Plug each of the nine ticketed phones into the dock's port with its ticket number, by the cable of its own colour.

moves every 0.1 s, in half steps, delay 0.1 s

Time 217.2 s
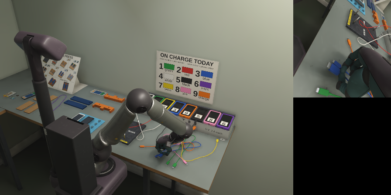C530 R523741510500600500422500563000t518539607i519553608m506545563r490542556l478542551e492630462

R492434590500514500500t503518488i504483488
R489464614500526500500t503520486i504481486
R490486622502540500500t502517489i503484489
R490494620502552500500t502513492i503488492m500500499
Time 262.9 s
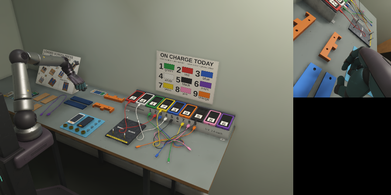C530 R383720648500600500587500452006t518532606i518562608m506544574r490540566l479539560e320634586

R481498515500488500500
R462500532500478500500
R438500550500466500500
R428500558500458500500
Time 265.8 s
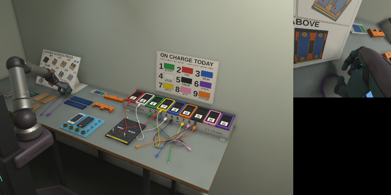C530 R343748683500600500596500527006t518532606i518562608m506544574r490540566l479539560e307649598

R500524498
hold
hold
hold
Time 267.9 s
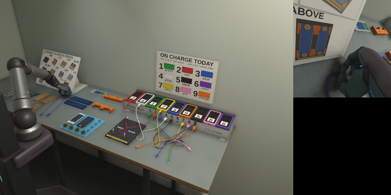C530 R343752683500600500596500527000t518539607i520551607m507544567r491540559l479540553e306651599

R501480496m500500497
R501454496i505480484m500501498l500501499
R499420492t504524482i505480483r500501499l500501499
R499394486m500501499
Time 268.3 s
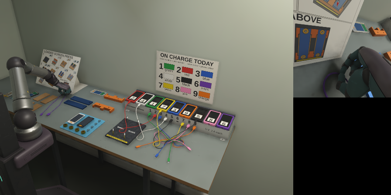C530 R343748683500600500596500527000t518539607i519550608m507545563r490541557l478541552e307650598

R496380477r500502499
R495374473
R492372466
R493372462
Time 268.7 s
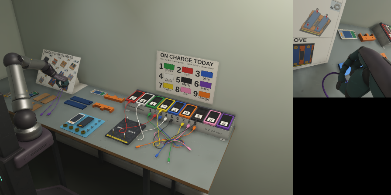C530 R342728680500600500596500527000t518539607i519550608m507545563r490542556l478542551e309640590

R490372455
R489374451
R488378445500500500500
R487382439
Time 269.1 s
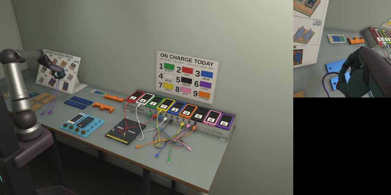C530 R340707672500600500596500527000t518539607i519550608m507545563r490542556l478542551e312631578

R484384432
R483386428
R481390423
R480394419
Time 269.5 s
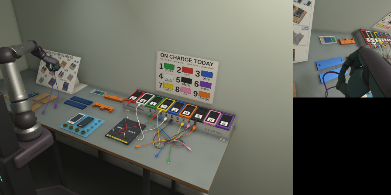C530 R337685660500600500596500527000t518539607i519550608m507545563r490542556l478542551e317622561

R479398415
R480402411
R480402411
R479400413
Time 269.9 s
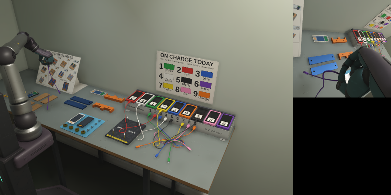C530 R333668645500600500596500527000t518539607i519550608m507545563r490542556l478542551e324618547

R480394419
R481394427
R484404440
R490422453
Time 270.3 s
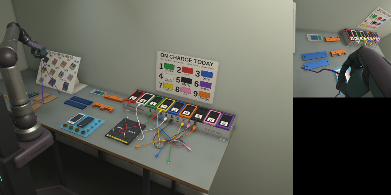C530 R330650633500600501596500527000t518539607i519550608m507545563r490542556l478542551e330616539

R493450470
hold
hold
hold
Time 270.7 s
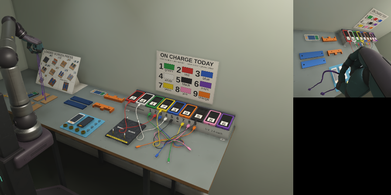C530 R329644629500600500596500527000t518539607i519550608m507545563r490542556l478542551e331616538

hold
hold
hold
R504500499
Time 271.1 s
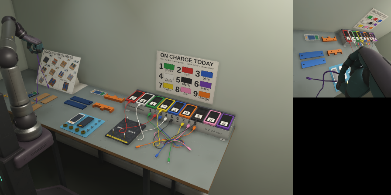C530 R329644630500600500596500527000t518539607i519550608m507545563r490542556l478542551e331616539

hold
hold
hold
hold
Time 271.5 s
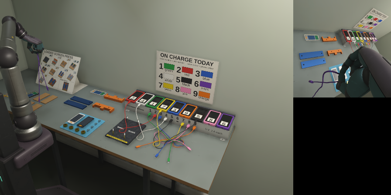C530 R329644630500600500596500527000t518539607i519550608m507545563r490542556l478542551e331616538

hold
hold
hold
hold
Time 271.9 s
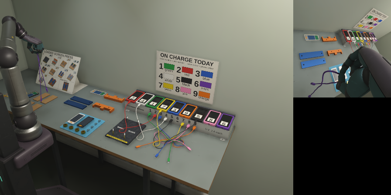C530 R329644630500600500596500527000t518539607i519550608m507545563r490542556l478542551e331616538

hold
hold
hold
hold
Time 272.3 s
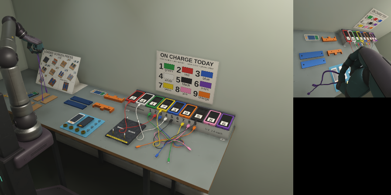C530 R329644630500600500596500527000t518539607i519550608m507545563r490542556l478542551e331616538

hold
hold
hold
hold
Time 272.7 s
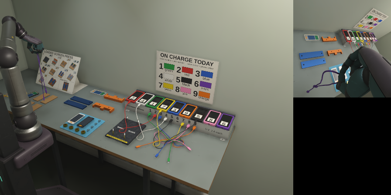C530 R329644630500600500596500527000t518539607i519550608m507545563r490542556l478542551e331616538

hold
hold
hold
hold
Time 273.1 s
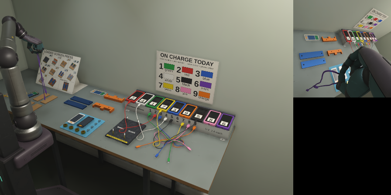C530 R329644630500600500596500527000t518539607i519550608m507545563r490542556l478542551e331616538

hold
hold
hold
hold
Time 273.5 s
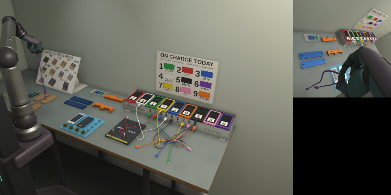C530 R329644630500600500596500527000t518539607i519550608m507545563r490542556l478542551e331616538

hold
hold
hold
hold
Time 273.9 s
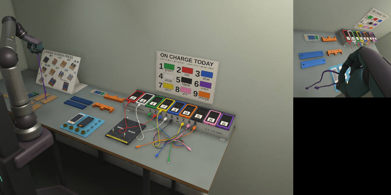C530 R329644630500600500596500527000t518539607i519550608m507545563r490542556l478542551e331616538

hold
hold
hold
hold
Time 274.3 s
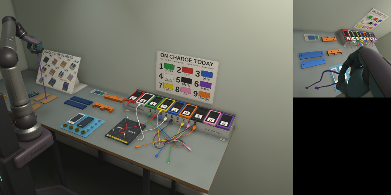C530 R329644630500600500596500527000t518539607i519550608m507545563r490542556l478542551e331616538

hold
hold
hold
hold
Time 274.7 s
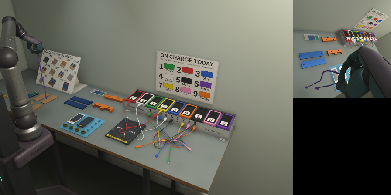C530 R329644630500600500596500527000t518539607i519550608m507545563r490542556l478542551e331616538

B500499500
B500494500
B500485500
R505498495 B500476500
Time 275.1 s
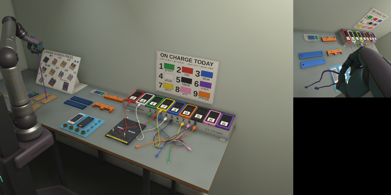C530 R330644629500600500596500527000t518539607i519550608m507545563r490542556l478542551e332616538

B501468500
B501460500
B501453500
B501447500
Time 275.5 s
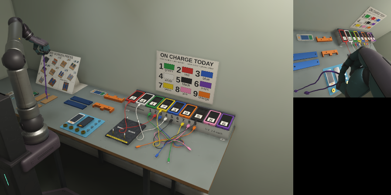C530 R346644621500600500596500527000t518539607i519550608m507545563r490542556l478542551e348616529

B501442500
B501437500
B501433500
B501430500
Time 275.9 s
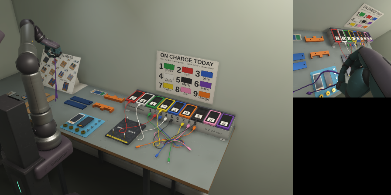C530 R369644608500600500596500527000t518539607i519550608m507545563r490542556l478542551e371616517

B501428500
B501428501
B502428501
B502430500
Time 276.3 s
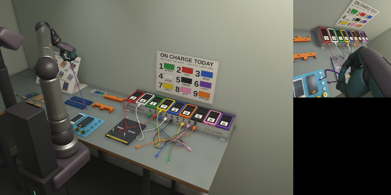C530 R392644595500600500596500527000t518539607i519550608m507545563r490542556l478542551e391616506

B501432500
B501436500
B501441500
B501447500
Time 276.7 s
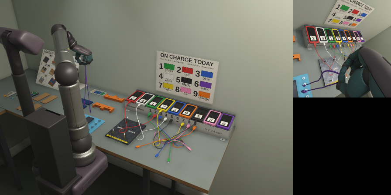C530 R420644580500600500596500527000t518539607i519550608m507545563r490542556l478542551e422616489

B500453500
B500459500
B501467500
B501475500
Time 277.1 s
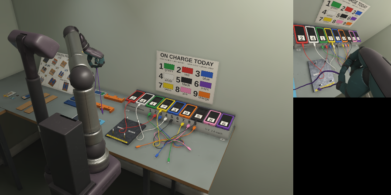C530 R436644571500600500596500527000t518539607i519550608m507545563r490542556l478542551e438616480

B500484500
hold
hold
hold
